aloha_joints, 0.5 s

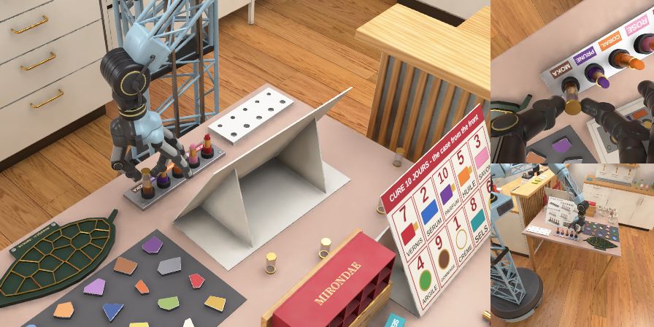R joints 21 75 -46 93 -105 -50 17, 486 -536 941, 3 5 -100, 49 87 6, 18, tips 0 -21 176, 30 94 176, 0 20 178, -30 95 176. Torso joints 787. Base. Camera 1425 -1145 1982, -52 52 -68, 69 72 2
[0.365, 1.316, -0.807, 1.631, -1.837, -0.877, 0.293, 0.12, 0.000, -0.021, 0.176, 0.030, 0.094, 0.176, 0.000, 0.020, 0.178, -0.030, 0.095, 0.176, 0.787, 0.000, 0.000, 0.000]

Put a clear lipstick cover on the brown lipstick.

[0.365, 1.316, -0.807, 1.631, -1.837, -0.877, 0.292, 0.19, 0.000, -0.027, 0.176, 0.030, 0.096, 0.175, 0.000, 0.024, 0.178, -0.030, 0.097, 0.175, 0.787, 0.000, 0.000, 0.000]
